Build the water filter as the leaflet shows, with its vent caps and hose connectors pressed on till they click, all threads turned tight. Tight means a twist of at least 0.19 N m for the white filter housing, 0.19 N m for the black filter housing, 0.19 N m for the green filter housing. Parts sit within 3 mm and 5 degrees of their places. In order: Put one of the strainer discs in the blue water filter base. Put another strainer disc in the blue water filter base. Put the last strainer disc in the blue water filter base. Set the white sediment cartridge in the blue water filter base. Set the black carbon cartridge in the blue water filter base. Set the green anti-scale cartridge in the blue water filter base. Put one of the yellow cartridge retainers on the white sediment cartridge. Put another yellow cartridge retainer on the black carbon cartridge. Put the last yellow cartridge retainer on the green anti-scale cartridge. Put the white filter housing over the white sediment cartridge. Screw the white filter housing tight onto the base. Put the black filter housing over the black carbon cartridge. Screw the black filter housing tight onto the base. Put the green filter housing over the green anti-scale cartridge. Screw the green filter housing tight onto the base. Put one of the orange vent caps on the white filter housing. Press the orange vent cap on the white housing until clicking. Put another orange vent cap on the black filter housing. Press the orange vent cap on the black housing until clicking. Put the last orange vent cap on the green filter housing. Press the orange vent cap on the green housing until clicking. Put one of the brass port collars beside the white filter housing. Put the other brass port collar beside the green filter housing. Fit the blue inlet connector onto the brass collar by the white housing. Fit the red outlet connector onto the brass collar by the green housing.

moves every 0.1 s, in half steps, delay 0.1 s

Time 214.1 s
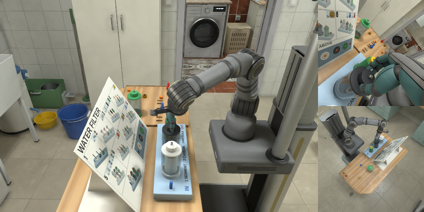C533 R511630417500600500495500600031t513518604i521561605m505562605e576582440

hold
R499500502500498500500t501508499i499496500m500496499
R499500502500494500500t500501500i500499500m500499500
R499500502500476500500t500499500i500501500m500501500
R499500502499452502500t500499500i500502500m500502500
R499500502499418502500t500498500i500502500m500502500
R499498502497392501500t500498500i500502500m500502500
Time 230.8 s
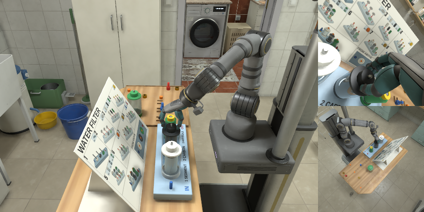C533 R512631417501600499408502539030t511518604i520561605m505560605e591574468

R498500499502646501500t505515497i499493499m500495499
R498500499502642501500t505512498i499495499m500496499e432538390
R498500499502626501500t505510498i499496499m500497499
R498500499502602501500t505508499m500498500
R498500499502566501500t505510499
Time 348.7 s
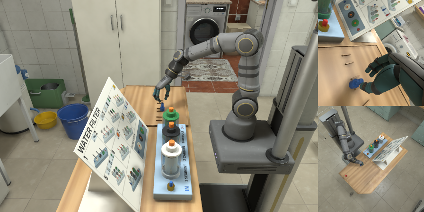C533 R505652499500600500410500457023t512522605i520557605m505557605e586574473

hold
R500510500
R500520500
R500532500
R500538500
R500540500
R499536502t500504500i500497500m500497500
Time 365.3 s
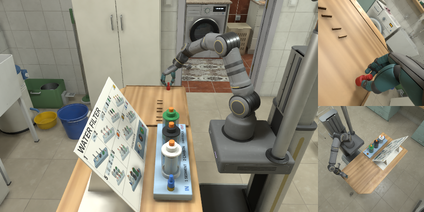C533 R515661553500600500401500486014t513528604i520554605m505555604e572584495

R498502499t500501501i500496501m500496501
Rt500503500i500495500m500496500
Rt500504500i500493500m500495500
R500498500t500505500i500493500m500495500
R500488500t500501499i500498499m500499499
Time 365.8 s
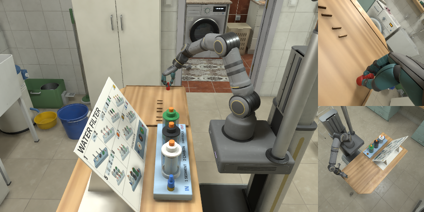C533 R514661553500600500401500487006t513529605i520548606m505549606e571584495

R499476497t500507497i499497497m500498498
R494458484t501512495i498495497m500496497
R490444465500498500500t502515495i498494498m500494498
R481436430500494500500t502513496
R476438399500492500500i498493497m499494497
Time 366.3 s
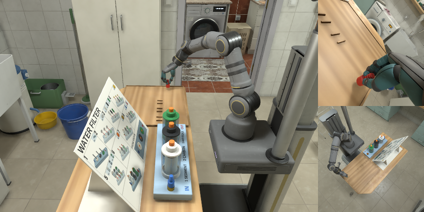C533 R514655550500600500401500486004t513532604i520547606m506549605e573582493

R472444373500488500500
R473450358500486500500
R476458351500484500500
R480464346500482500500
R485470344500480500500
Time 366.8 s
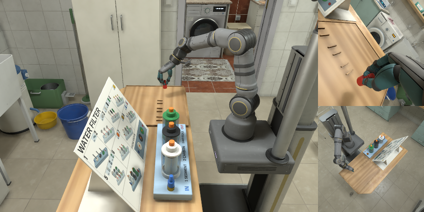C533 R509645526500600501402500479003t513531604i520547605m505548605e581576480

R491474342498480499500
R497478343498478499500
R502482342498480499500
R508484343498480499500
R512488343500482500500
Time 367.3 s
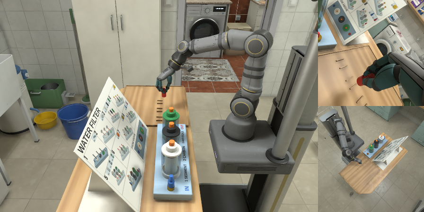C533 R507641496500600501406500466003t513531604i520547605m505548605e593574469

R517494343498482499500
R521502347498484499500
R524512361498488499500
R524520379498490499500e542510475
R518528412
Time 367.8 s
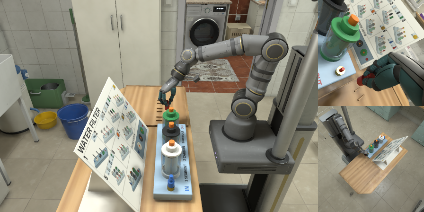C533 R511641467500600501410500457003t513531604i520547605m505548605e605575462

R513530442
R507524470
R503514488500498500500
hold
hold
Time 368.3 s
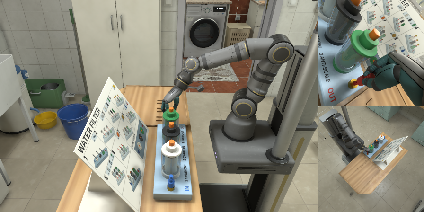C533 R513645458500600500411500454003t513531604i520547605m505548605e609576460

R497500501
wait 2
R501502503497500503500
R503506503494500504500
R503510503t500512496
R501512503
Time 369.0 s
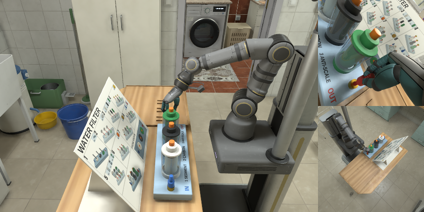C533 R513646458499600499411498454003t513531604i520547605m505548605e609576460

R499514502
R500514500
R500514500
R500512500
R497508501
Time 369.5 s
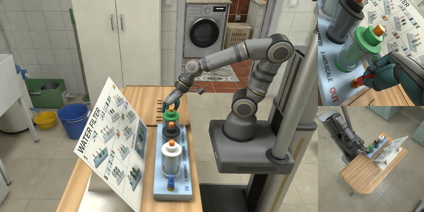C533 R513648458498600498411498454003t512531604i520546605m505549605e608576461

R497506501
hold
hold
hold
R499506502
R499512502
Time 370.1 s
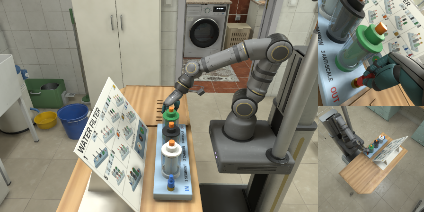C533 R513649458498600498411498454003t512532604i520546605m505548605e608576461

R499516502
R499518502
R499520502
R499520502
R499524502
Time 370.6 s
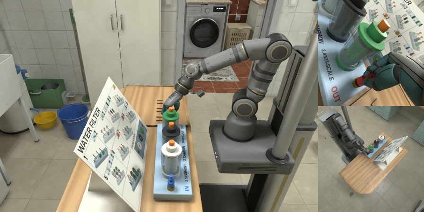C533 R513651458498600498411497454003t512531604i520546605m505548605e607576461

R499526502
R499526502
R499528502
hold
hold
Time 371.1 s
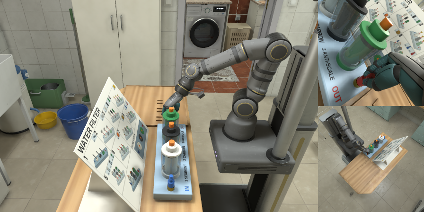C533 R513652458497600497411496454003t512531604i520546605m505548604e607575462

R499520502
R499512502
R499502502
R499496502
R499494502
hold
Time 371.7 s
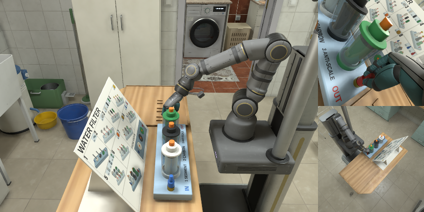C533 R513652458498600498411497454003t512531604i520546605m505548605e607576462

hold
hold
R497496501500502500500t501509497i499494498m500495498
Rt500503499i500498499m500498499
R497496501500504500500t500499500i500501500m500501500
R499494502500504500500t500499500i500502500
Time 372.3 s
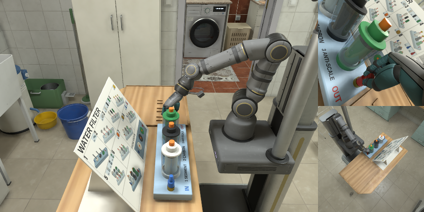C533 R513651458499600498411498455005t512530604i520547605m505549605e607576462

R499486502t500499500i500502500m500502500
R499474502t500498500i500503500m500503500
R499454502t500494500i500506500m500506500
R503432503t500498500i500503500m500502500
R510408507t500494500i500507500m500506500
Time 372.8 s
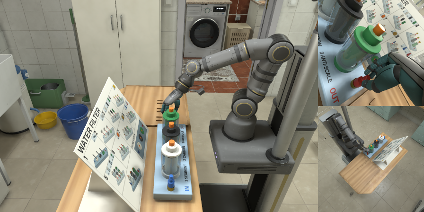C533 R513647458498600498410498456014t512526605i520552605m505554605e609576461

R519390511501498498500t501490500i500511500m500510500
R529380518t501484500i500515500m501516500
R534378522503496497500t500482500i500517500m501518500
R538390524t500486500i500513500e524512480
R536406523
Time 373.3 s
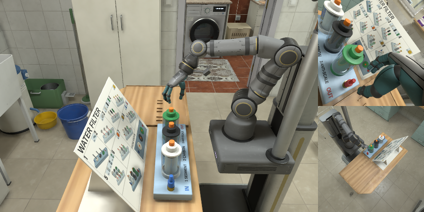C533 R518626460499600499411498455050t513509605i520570606m505572605e615579457

R531434519m500502500
R524460515501500498500
R515480511
hold
hold
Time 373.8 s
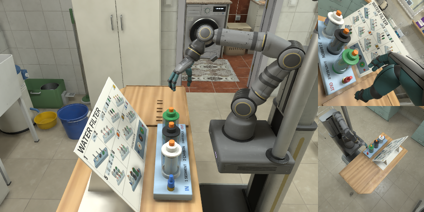C533 R523615463500600500411499455060t513503605i520575605m506576605e619580455

hold
hold
hold
hold
R498502504
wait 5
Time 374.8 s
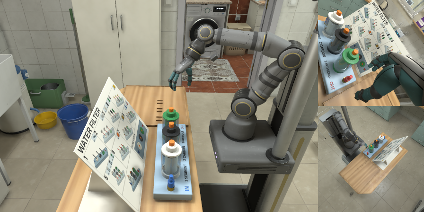C533 R523615464500600500411500454060t513503605i520575605m506576605e619580455

hold
hold
hold
hold
hold
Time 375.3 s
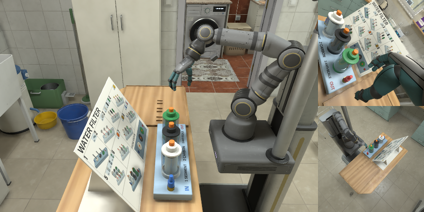C533 R523615464500600500411500454060t513503605i520575605m506576605e619580455

done
